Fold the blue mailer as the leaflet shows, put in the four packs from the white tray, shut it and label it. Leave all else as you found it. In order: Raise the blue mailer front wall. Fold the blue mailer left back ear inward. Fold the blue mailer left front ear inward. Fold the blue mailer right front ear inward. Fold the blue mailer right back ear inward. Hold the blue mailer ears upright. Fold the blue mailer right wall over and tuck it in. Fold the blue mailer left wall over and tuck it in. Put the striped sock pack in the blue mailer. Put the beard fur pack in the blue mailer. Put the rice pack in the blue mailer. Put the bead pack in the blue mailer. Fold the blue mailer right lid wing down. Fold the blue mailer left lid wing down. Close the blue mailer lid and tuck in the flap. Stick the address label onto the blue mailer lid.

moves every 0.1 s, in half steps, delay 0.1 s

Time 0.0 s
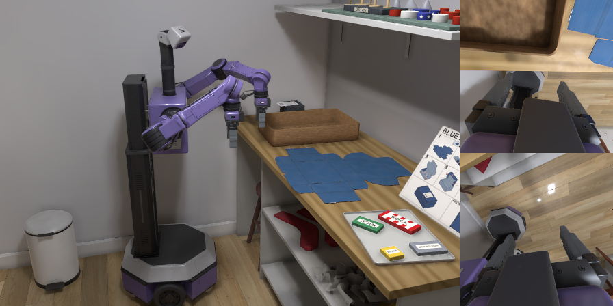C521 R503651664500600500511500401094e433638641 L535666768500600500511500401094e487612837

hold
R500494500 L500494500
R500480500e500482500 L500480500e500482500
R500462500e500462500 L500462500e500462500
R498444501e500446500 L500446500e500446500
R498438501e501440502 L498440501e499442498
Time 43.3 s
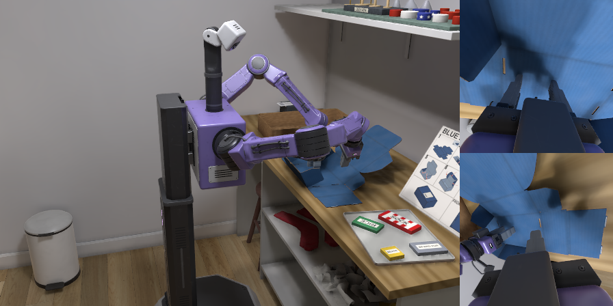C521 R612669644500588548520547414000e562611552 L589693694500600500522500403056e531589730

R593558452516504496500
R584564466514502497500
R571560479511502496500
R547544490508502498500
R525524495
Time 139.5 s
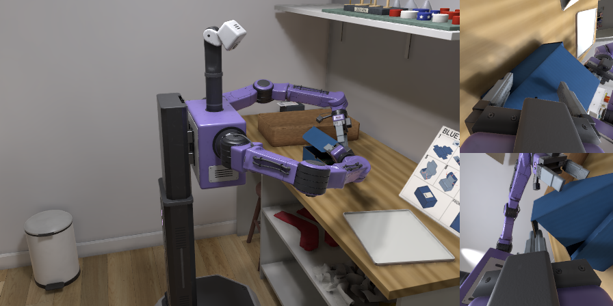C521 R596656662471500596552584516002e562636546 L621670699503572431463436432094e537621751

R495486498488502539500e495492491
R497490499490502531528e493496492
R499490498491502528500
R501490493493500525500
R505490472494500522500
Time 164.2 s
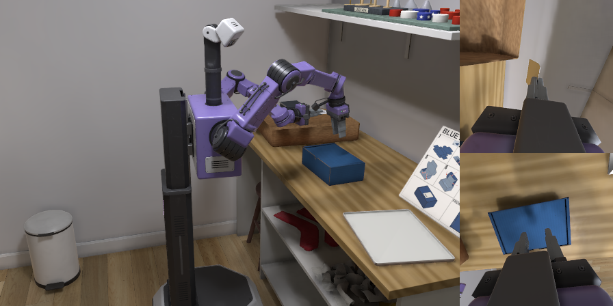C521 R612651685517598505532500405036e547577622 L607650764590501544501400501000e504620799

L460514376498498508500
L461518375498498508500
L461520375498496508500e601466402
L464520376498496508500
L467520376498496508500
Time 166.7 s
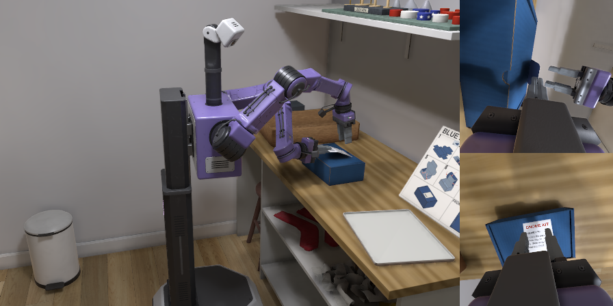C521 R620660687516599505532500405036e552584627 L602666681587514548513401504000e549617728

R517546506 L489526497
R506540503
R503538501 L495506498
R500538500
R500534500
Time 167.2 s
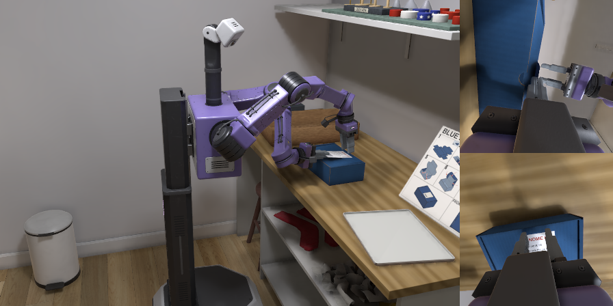C521 R623670688517598505532500405036e557589630 L600670681587514547513401504000e549619726

R498524501 L500500500
L500500500500500500512
R500510500
hold
hold
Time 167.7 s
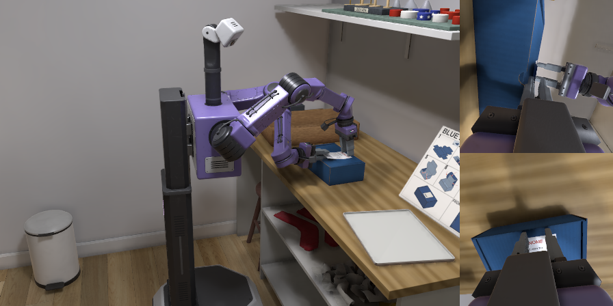C521 R623673688517598506532500405036e557590631 L600670681587513548513401504012e549619726

L499502498
L485498494498506501500
L466496489497512504500
L442498482496520505500
L430504478496524505500
L444526481497522502500
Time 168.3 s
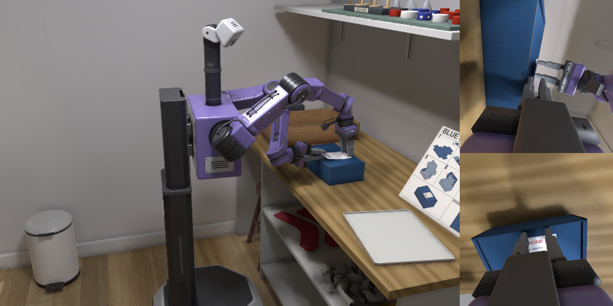C521 R623673688517598506532500405036e557590631 L595670679590515542515401505012e549617727

R497510499 L468548488497514502500
R488510495 L502550499498508501500e509542504
R474510491 L522534506
R455512486e485474478 L523514508
R442512482 L512504505
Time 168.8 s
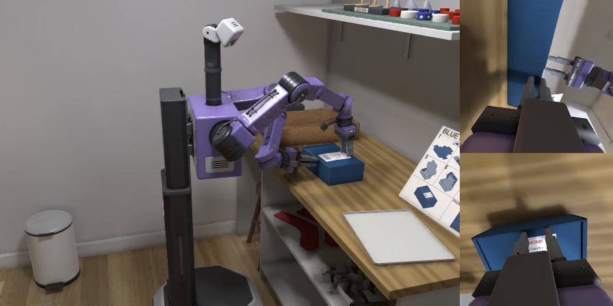C521 R622673688518598506532500405036e556589630 L589677677593517531516401505013e550621728

R434510477499500503500
R432510477
R432510477
R433510478
R441508481
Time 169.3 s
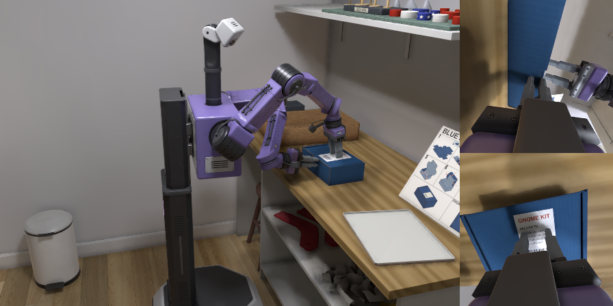C521 R609673684518598506532500405036e550581625 L589678677594517531516401505013e550622729

R453508485
R469508490
R484506495
R495494498
R499480498
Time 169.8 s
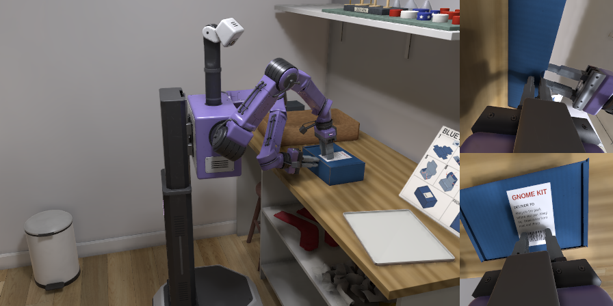C521 R601674681518598506532500405036e545576623 L590678677594517531516401505012e550622729

R504458495503500505500 L495500498
R507442484507500508534 L483498494500500500538
R517438453510500510500 L470494483
R529440422511500512500e508504404 L462492473
R538444400514500513500 L463490463
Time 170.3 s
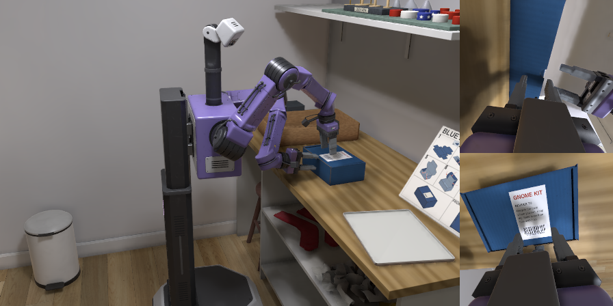C521 R602665678513599509532504405071e544575616 L588677676594517531516401505051e550621727

R539446395512498514500 L470490459
R534454410511498512500 L478492464
R525464431509500511500 L483492473
R514480460 L489494485
hold
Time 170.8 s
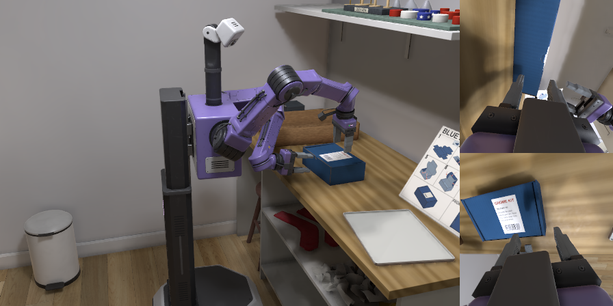C521 R610654657504598519531517407070e545578595 L581675668594517531516401505051e548618718

L499500498
R501500502
hold
hold
hold
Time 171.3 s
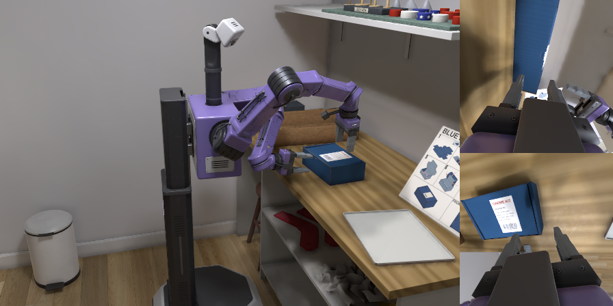C521 R611652655503598519531517406070e546578594 L581675667594517531516401505051e548617717

hold
hold
hold
hold
hold
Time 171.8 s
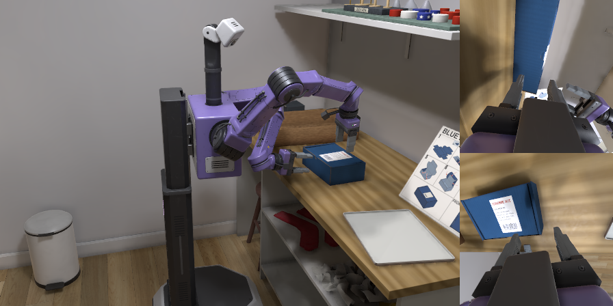C521 R611653655503598519531517406070e546578594 L581675667594517531516401505051e548618717

hold
hold
hold
hold
hold
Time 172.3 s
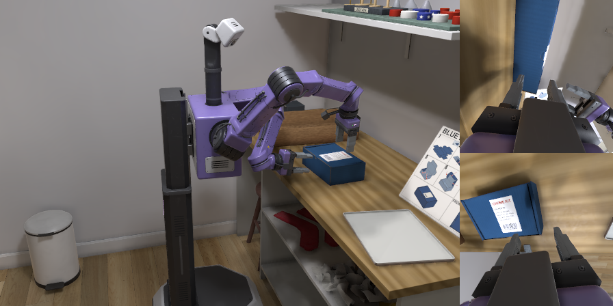C521 R611653655503598519531517406070e546578594 L581675667594517531516401505051e548618717

done
